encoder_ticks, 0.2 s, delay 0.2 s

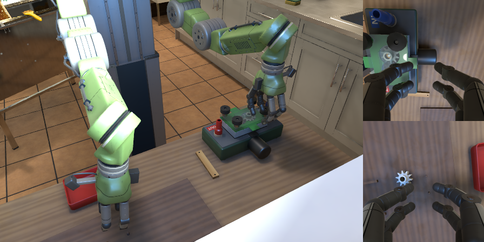R joints 3 33 47 15 129 117 -36, 647 -280 988, -3 -20 -98, -99 13 0, 30, tips 18 -23 147, 18 23 147, -18 23 147, -18 -23 147. L joints 4 0 68 47 63 -152 -121, 544 231 1024, 0 0 -100, 100 0 0, 34, tips 18 25 147, 18 -25 147, -18 -25 147, -18 25 147. Torso joints 798. Base. Camera 1061 -289 1548, -71 33 -61, 45 89 -3
2086,2423,2580,2217,3520,3379,1635,30,18,-23,147,18,23,147,-18,23,147,-18,-23,147,2096,2045,2818,2580,2767,323,674,34,18,25,147,18,-25,147,-18,-25,147,-18,25,147,798,0,0,2048

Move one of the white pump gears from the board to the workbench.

2084,2407,2590,2218,3538,3306,1484,29,18,-22,146,18,23,147,-18,23,147,-18,-23,147,2096,2045,2818,2580,2768,323,674,34,18,25,147,18,-25,147,-18,-25,147,-18,25,147,798,0,0,2048
